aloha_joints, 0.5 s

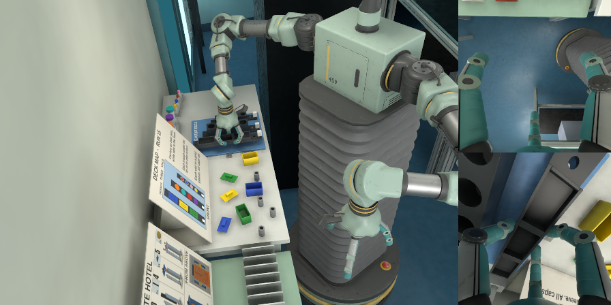R joints 74 73 -111 122 85 -75 18, 329 -373 52, 0 -1 -100, 51 86 -1, 46, tips 0 -41 147, 21 16 144, -21 15 144. L joints 83 65 -75 105 -133 124 -93, 455 382 270, 0 0 -100, 0 -100 0, 142, tips 0 82 147, 71 -41 147, -71 -41 147. Torso joints 511. Base. Camera 962 723 1136, -36 -64 -67, -81 57 -11
[1.456, 1.131, -1.307, 1.834, -2.328, 2.156, -1.625, 1.00, 0.000, 0.082, 0.147, 0.071, -0.041, 0.147, -0.071, -0.041, 0.147, 1.288, 1.266, -1.929, 2.123, 1.487, -1.301, 0.310, 0.32, 0.000, -0.041, 0.147, 0.021, 0.016, 0.144, -0.021, 0.015, 0.144, 0.511, 0.000, 0.000, 0.000]

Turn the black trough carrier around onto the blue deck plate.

[1.456, 1.132, -1.307, 1.835, -2.327, 2.156, -1.624, 1.00, 0.000, 0.082, 0.147, 0.071, -0.041, 0.147, -0.071, -0.041, 0.147, 1.265, 1.223, -1.943, 2.120, 1.431, -1.335, 0.379, 0.22, 0.000, -0.019, 0.141, 0.019, 0.001, 0.140, -0.020, 0.000, 0.140, 0.511, 0.000, 0.000, 0.000]
